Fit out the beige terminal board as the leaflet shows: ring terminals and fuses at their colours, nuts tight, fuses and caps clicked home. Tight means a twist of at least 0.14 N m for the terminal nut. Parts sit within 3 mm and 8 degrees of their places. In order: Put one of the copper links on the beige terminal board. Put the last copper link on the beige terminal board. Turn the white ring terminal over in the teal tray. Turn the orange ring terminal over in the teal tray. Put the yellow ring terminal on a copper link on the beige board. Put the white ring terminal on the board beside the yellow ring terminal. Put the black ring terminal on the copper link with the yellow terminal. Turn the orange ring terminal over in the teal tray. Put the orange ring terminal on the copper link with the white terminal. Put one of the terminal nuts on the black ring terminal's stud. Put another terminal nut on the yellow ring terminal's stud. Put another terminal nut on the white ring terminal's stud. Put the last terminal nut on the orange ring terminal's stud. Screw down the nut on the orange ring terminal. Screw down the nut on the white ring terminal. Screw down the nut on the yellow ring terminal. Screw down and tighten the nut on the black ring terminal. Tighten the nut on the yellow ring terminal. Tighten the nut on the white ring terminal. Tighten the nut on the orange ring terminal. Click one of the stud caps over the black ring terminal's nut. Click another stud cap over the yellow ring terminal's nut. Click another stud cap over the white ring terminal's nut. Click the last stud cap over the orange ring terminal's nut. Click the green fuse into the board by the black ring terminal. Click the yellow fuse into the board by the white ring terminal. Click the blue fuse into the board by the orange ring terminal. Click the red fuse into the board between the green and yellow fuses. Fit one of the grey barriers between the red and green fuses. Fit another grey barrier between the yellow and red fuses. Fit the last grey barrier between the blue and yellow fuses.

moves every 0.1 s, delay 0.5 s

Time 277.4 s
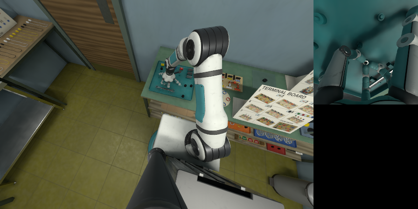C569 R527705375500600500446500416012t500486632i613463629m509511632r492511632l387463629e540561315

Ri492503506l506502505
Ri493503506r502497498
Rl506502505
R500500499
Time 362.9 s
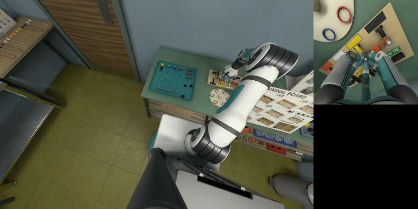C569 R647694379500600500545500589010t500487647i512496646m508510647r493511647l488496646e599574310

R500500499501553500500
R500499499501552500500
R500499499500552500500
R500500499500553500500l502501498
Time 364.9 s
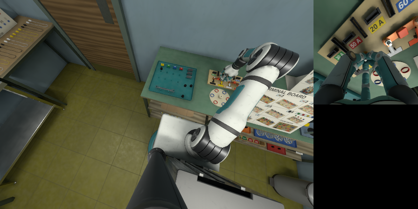C569 R647694379499600500467500406008t500488647i512496646m507510647r493510646l488496646e599574310

R500499500500448500500
R500499499500448500500
R499499499500447500500
R500499499500447500500
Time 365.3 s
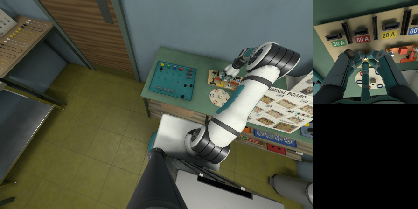C569 R647693379500600499526499403017t500483647i516495646m509514646r490513646l483494646e599573309

R500499499500448500500
R500499499500448501500
R499499499500448500500
R499499499500448500500
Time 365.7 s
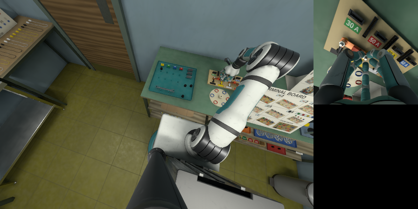C569 R647693379500600500587500450020t500482647i517494646m510514647r489514646l483494647e599573309

R500499499500447500500
R500499499500447500500
R500499499500448500500
R500499499500448500500
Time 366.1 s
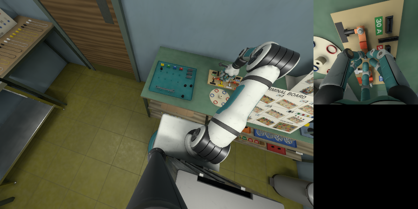C569 R647693379500600500597500525020t500482647i517494646m510514647r489514646l483494647e599573309

R500499499500447500500
R499499499500447500500
R499499499500448500500
R500499499500448500500
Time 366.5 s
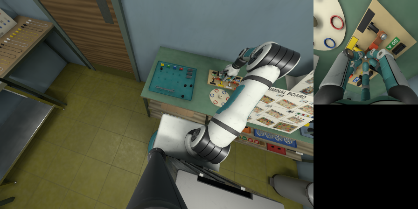C569 R647693379500600500550500586020t500482647i517494646m510514647r489514646l483494647e599573309

R500499499500447500500
R500499499500447500500
R500499499500448500500
R500499499500448500500
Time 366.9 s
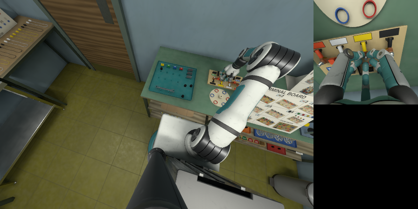C569 R647693379500600500475500597020t500482647i517494646m510514647r489514646l483494647e599573309

R499499499500448500500
R499499499500447500500
R500499499501447500500
R500499500501448500500
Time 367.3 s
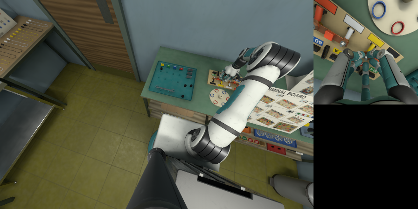C569 R647693379500600500414500551020t500482647i517494646m510514647r489514646l483494647e599573309

R500501499500461500500
R500505499500482500500
R500506499
hold
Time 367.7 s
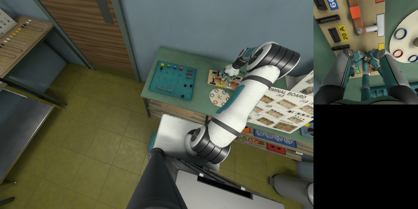C569 R647693379500600500403500475020t500482647i517494646m510514647r489514646l483495647e599573309

hold
Rl501500500
Rt500504500i497501500m498497500r502498500l504501500
Rt500505500i496502500m497496500r503497500l505502500
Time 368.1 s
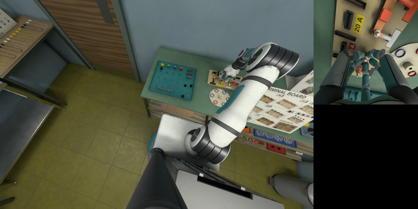C569 R647694379500600500424500435020t500482647i517494646m510514647r489514646l483494647e599574310

Rt500505500i496502500m497496500r503497500l505502500
Rt500505500i495502500m497495500r503496500l506502500
Rt500500499i495501500m497495500r503496500l501500499
Rt500502499i499500499m499498499r501499499l503501498
Rt500503498i497501498m497496497r502497498l506502497
